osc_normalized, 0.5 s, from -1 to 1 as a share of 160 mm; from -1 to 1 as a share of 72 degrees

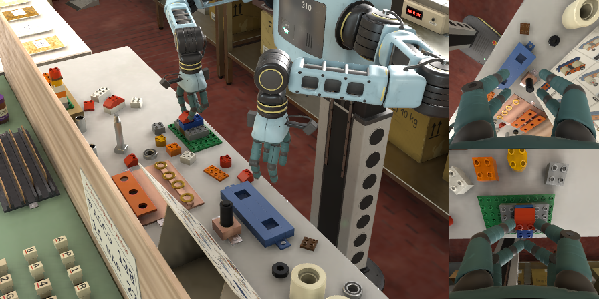R 362 -151 71, -1 -1 -100, 0 -100 1, 24, tips 19 -19 130, 19 22 131, -19 5 126, -19 -5 125. L 413 320 194, 0 0 -100, 78 63 0, 44, tips 19 30 131, 19 -30 131, -19 -30 131, -19 30 131. Base. Camera 954 1110 899, -39 -72 -57, -87 49 -2

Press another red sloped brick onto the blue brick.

[0.008, 0.000, -0.075, 0.000, 0.000, 0.000, 0.83, 0.000, 0.000, 0.000, 0.000, 0.000, 0.000, 0.000, 0.000, 0.000, 0.000, 0.000, 0.000, -0.002, 0.002, 0.000, 0.000, 0.000, 0.000, 0.20, 0.000, 0.000, 0.000, 0.000, 0.000, 0.000, 0.000, 0.000, 0.000, 0.000, 0.000, 0.000, 0.000, 0.000, 0.000]
